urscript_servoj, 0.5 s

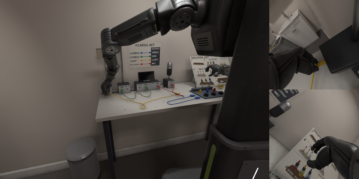R joints -23 6 0 124 0 -17 0, 460 -213 967, 72 -5 -69, 69 11 71, 30, tips 12 18 104, 20 61 105, 5 61 105, -8 33 56, -18 33 50. L joints 46 71 -77 69 60 -71 122, 395 595 858, 6 -16 -99, 38 -91 17, 0, tips 11 -33 105, 20 -44 106, 4 -42 105, -8 -35 47, -19 -35 43. Torso joints 829. Base. Camera -417 395 1164, 94 -1 -33, -3 -100 -4
servoj([-0.4054, 0.1124, -0.0009, 2.1555, -0.0059, -0.3006, -0.0034]) # right
rq_move(159) # right
set_thumb([0.012, 0.018, 0.104]) # right
set_index([0.020, 0.061, 0.105]) # right
set_middle([0.005, 0.061, 0.105]) # right
set_ring([-0.008, 0.033, 0.056]) # right
set_little([-0.018, 0.033, 0.050]) # right
servoj([0.7995, 1.2319, -1.3427, 1.2049, 1.0496, -1.2356, 2.1325]) # left
rq_move(255) # left
set_thumb([0.011, -0.033, 0.105]) # left
set_index([0.020, -0.044, 0.106]) # left
set_middle([0.004, -0.042, 0.105]) # left
set_ring([-0.008, -0.035, 0.047]) # left
set_little([-0.019, -0.035, 0.043]) # left
set_torso([0.829])
set_base([0.000, 0.000, 0.0000])

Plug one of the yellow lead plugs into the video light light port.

servoj([-0.4006, 0.1123, -0.0017, 2.1509, -0.0061, -0.3024, -0.0036]) # right
set_ring([-0.008, 0.034, 0.056]) # right
servoj([0.8163, 1.2015, -1.3352, 1.1670, 1.0447, -1.2429, 2.1164]) # left
set_thumb([0.014, -0.045, 0.100]) # left
set_index([0.018, -0.035, 0.103]) # left
set_middle([0.005, -0.037, 0.103]) # left
set_ring([-0.008, -0.036, 0.047]) # left
set_little([-0.018, -0.035, 0.043]) # left
set_base([0.000, 0.000, -0.0005])
